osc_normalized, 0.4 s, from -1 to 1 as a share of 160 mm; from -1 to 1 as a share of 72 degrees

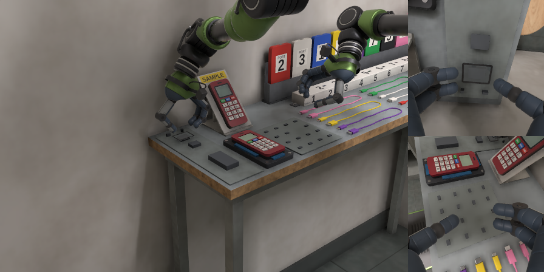R 411 -93 84, 31 65 -70, 95 -27 17, 44, tips 0 -31 129, 12 30 131, -12 30 131. L 580 179 28, 0 1 -100, 2 100 1, 46, tips 0 32 129, 12 -31 131, -12 -31 131. Base. Camera -349 811 534, 72 -54 -42, -61 -79 -3

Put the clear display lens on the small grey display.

[0.000, 0.000, 0.000, 0.000, 0.000, 0.000, 0.30, 0.000, 0.000, 0.000, 0.000, 0.000, 0.000, 0.000, 0.000, 0.000, 0.001, 0.002, -0.039, 0.000, 0.000, 0.000, 0.27, 0.000, 0.000, 0.000, 0.000, 0.000, 0.000, 0.000, 0.000, 0.000, 0.000, 0.000, 0.000]
